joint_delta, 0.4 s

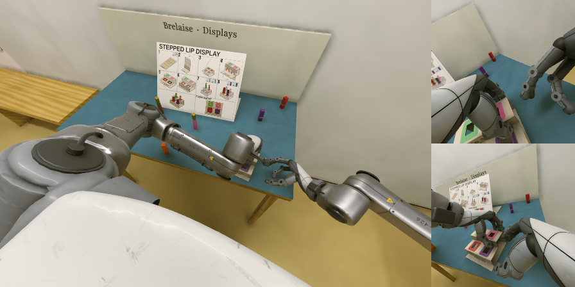R joints 36 55 -60 120 -137 30 -98, 442 -14 92, -20 73 -65, 97 22 -5, 64, tips 15 26 134, 25 105 136, 7 108 135, -12 57 122. L joints 44 42 -81 128 8 -85 100, 510 64 54, 4 -13 -99, -100 -2 -4, 49, tips 13 -17 135, 25 -82 136, 7 -82 135, -12 -81 132. Torso joints 778. Base. Camera 120 34 647, 51 28 -81, 48 -88 0

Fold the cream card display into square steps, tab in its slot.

R514480562603408693535486t500497500i500483500m500482500r500522510 L508501510517513482497505t499503500i501496500m501497500r500496500 B500500500
